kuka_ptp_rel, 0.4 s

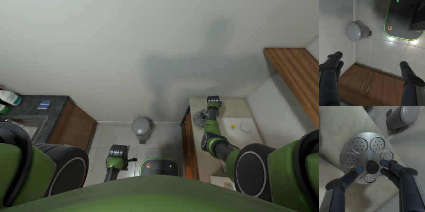R joints 18 18 63 -27 -91 -69, 526 -391 904, 12 16 -98, 58 79 20, 37, tips 0 -27 146, 12 26 147, -12 27 147. L joints -3 -44 125 0 -105 9, 173 231 953, 27 9 -96, -96 -6 -28, 126, tips 0 75 145, 12 -74 147, -12 -74 147. Torso joints 832. Base. Camera 99 1 1821, 50 1 -87, 3 -100 0

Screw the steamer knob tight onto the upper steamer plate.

R: PTP_REL {A1 0.13, A2 -1.58, A3 2.24, A4 0.24, A5 11.33, A6 -22.12}
R: GRIP(36.4)
